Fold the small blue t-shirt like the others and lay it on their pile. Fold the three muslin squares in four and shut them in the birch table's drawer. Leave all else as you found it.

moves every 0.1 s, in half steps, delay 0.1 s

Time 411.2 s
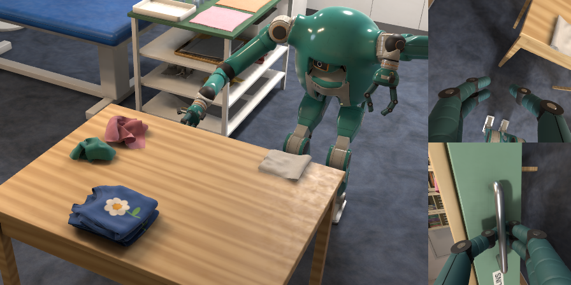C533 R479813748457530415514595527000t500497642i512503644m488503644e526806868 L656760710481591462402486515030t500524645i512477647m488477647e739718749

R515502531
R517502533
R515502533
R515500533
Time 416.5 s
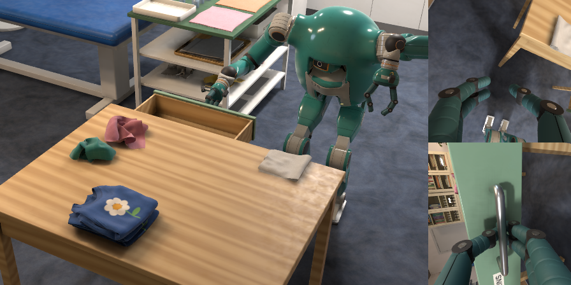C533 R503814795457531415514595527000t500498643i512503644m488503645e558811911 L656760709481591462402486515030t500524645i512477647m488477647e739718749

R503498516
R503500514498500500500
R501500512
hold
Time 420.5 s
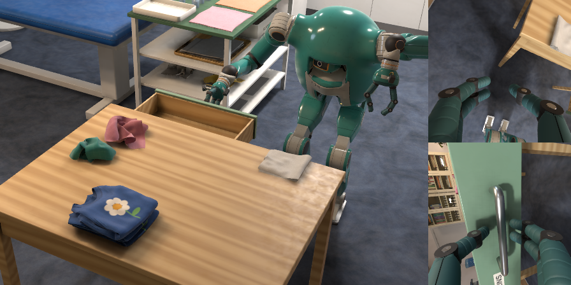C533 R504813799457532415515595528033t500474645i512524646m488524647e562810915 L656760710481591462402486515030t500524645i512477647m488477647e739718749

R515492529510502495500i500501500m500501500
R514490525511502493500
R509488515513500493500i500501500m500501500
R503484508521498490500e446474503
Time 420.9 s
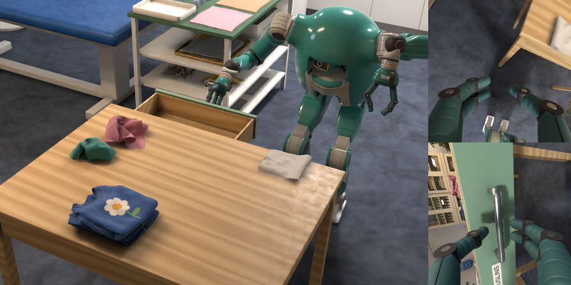C533 R507812804458540418518592535034t500474645i512525647m488525647e561807918 L656760710481591462402486515030t500524645i512477647m488477647e739718749

R500480500527498486500t500499500i500501500m500501500e417468489
R500474496531500483500
R500470496531500483500t500499500i500501500m500501500
R498466498533500483500i500501500m500501500
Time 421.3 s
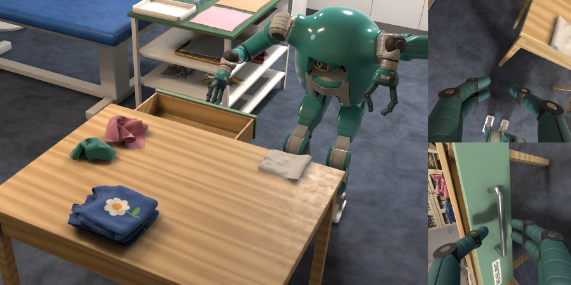C533 R508808805463559428527581553036t500473645i512526647m488526647e542799914 L656760710481591462402486515030t500524645i512477647m488477647e739718749

R498464498533500483500t500499500i500502500m500502500
R498462496531500483500i500501500m500501500
R498460496531498483500t500499500i500501500m500501500
R500458496533498483500t500499500i500501500m500501500
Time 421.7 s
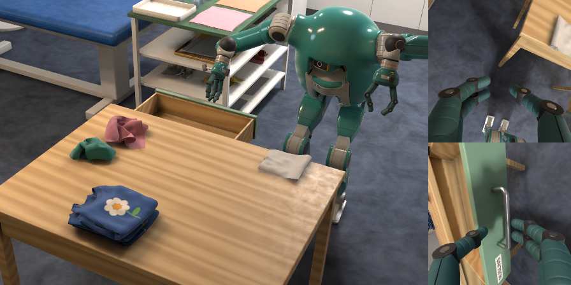C533 R508800805471578444536563569038t500472645i512527647m488527647e523786903 L656760710481591462402486515030t500524645i512477647m488477647e739718749

R499458494531500485500t500499500
R501458486521500490500t500499500i500501500m500501500
R504456474511500493500t500499500i500501500m500501500
R508454457508500495500t500499500i500501500m500501500
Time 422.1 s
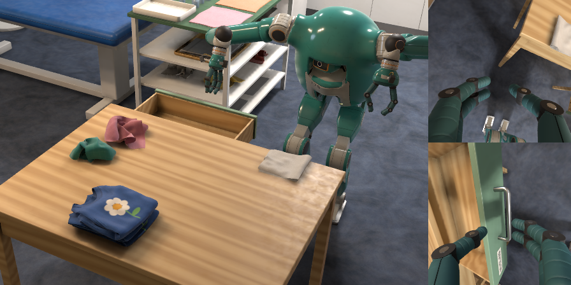C533 R508791803479589460540545579040t500471645i512528647m488528647e511770892 L656760710481591462402486515030t500524645i512477647m488477647e739718749

R511452443508498495500t500498500i500501500m500501500
R511460445506498497500t500499500i500501500m500501500e473410448
R510470455504500498500e485418461
R509474459502500498500e493414470
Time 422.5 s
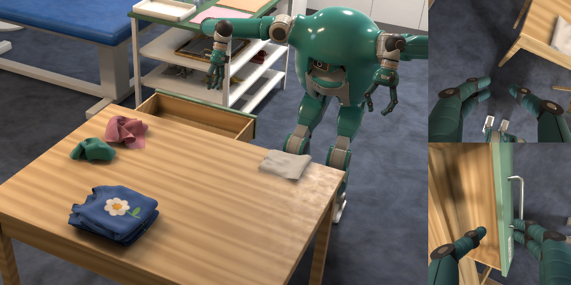C533 R510782792481592465541540582043t500469645i512529647m488529647e505752881 L656760709481591462402486515030t500524645i512477647m488477647e739718749

R509474459502498498500e498414472
R507476461502500498500e497450462
R507478463502500498500
R509480465
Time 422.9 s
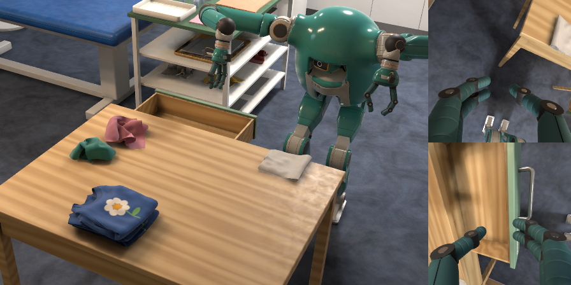C533 R512777784482593467542538582043t500469645i512529647m488529647e504742872 L656760710481591462402486515030t500524645i512477647m488477647e739718749

R506488479
hold
hold
hold
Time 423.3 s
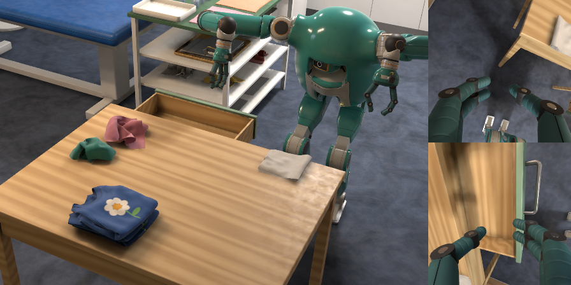C533 R513775781483593467542537582043t500469645i512529647m488529647e503744868 L656760710481591462402486515030t500524645i512477647m488477647e739718749

R511500487
R524500472498500502500
R536500457496498504500
R548498446494498504500i500499500m500499500
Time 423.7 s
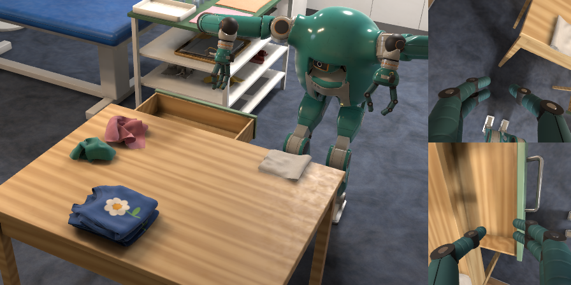C533 R516775777482592466542539582043t500469645i512529647m488529647e503748860 L656760710481591462402486515030t500524645i512477647m488477647e739718749

R553498441492500503500t500504499i500497499m500496499
R551498439492500503500t500502500i500498500m500498500
R549500440492500505500t500505499i500496499m500496499
R549500440492500505500t500499500i500501500m500501500
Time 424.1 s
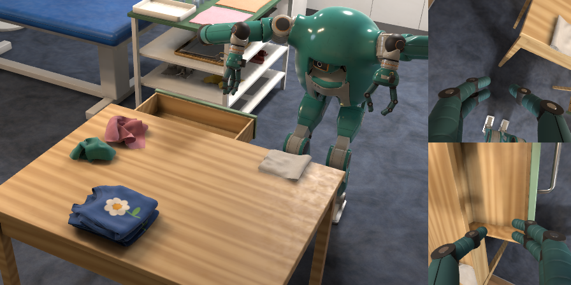C533 R526775764480590461541544580038t500472645i512527646m488527646e505754843 L656760710481591462402486515030t500524645i512477647m488477647e739718749

R549500442492500505500t500500501i500500501m500501500e517496436
R549500442492500505500t500499501i500501501m500501501e519490438
R549498442492500503500t500504500i500497500m500497500e523498438
R549500440492498503500t500501500i500498500m500498500
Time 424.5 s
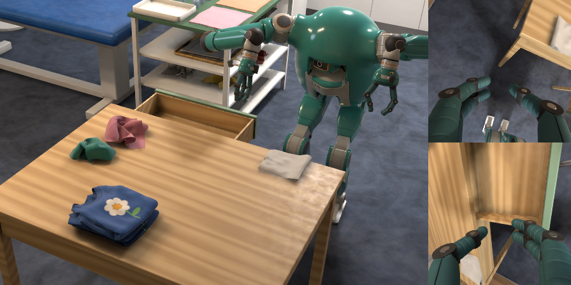C533 R537775751477587456539549578038t500472646i512527647m488527647e510754828 L656760710481591462402486515030t500524645i512477647m488477647e739718749

R547500440492498505500i500499500m500499500
R547502440492500505500t500499500i500499500
R547500440492500503500t500501500
R547500442492500503500t500501500
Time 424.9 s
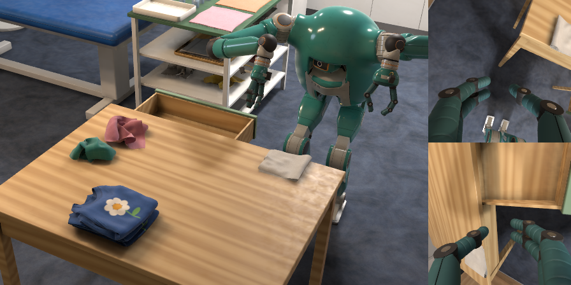C533 R547775738475584452538554575035t500473645i512525647m488526647e517755815 L656760710481591462402486515030t500524645i512477647m488477647e739718749

R547500442492500503500m500499500
R547502440494500503500i500499500
R547504438496498502500
R547508438496498502500
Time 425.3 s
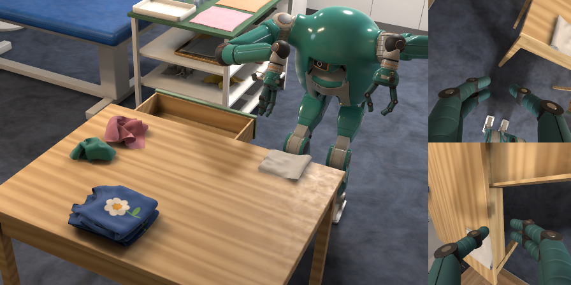C533 R557775725474582449537558573033t500474645i512525647m488525647e527755803 L656760710481591462402486515030t500524645i512477647m488477647e739718749

R545510440496500502500t500504499i500497499m500497499
R545512440494500503500t500501500i500499500m500499500
R543514440t500504499i500496499m500497499
R543516440496500502500t500499500i500501500m500501500
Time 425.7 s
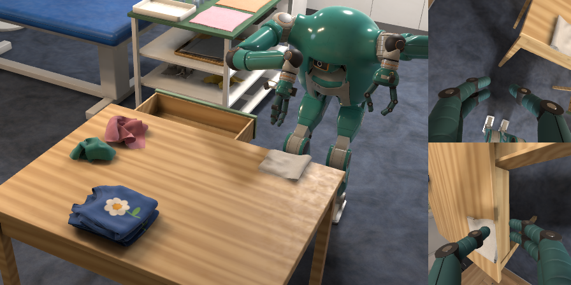C533 R567777712473580446536560571030t500476645i512523646m488523646e538755794 L656760710481591462402486515030t500524645i512477647m488477647e739718749

R545516438496500502500t500503500i500498500m500498500
R545518438494500503500t500499501i500501501m500501501
R543518438t500503500i500498500m500498500
R541518442496500500500t500499500i500501500m500500501
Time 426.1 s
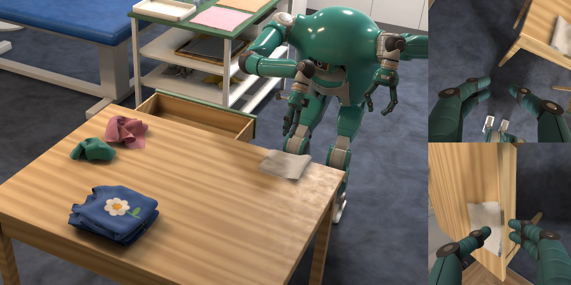C533 R576781698471578445535562570028t500477645i512522647m488523646e551755786 L656760710481591462402486515030t500524645i512477647m488477647e739718749

R534514453496498500500t500499500
R525510466496498502500i500501500
R512506481
Rm500500499
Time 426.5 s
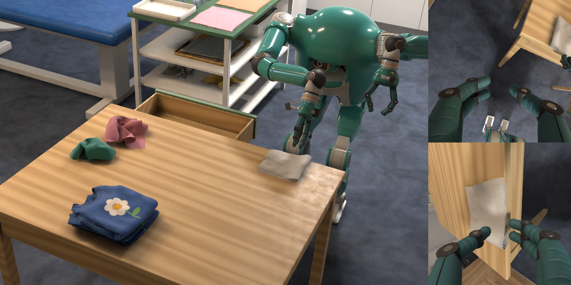C533 R583784689471577443534564569029t500477645i512522646m488523647e560754782 L656760710481591462402486515030t500524645i512477647m488477647e739718749

hold
hold
R496504498
R494508497
